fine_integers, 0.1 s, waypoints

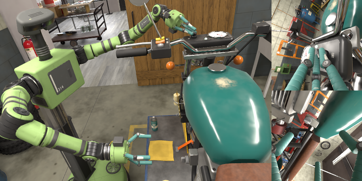R 700 -186 1141, 93 36 -3, -31 85 43, 102. L 731 303 1426, 85 -43 -32, -53 -70 -47, 12. Camera 922 -579 1714, -44 71 -55, 89 44 -14
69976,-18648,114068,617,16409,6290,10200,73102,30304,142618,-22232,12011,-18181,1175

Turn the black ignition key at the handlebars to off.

70018,-18752,114023,666,16385,6253,10200,73068,30148,142843,-22438,10219,-17677,0
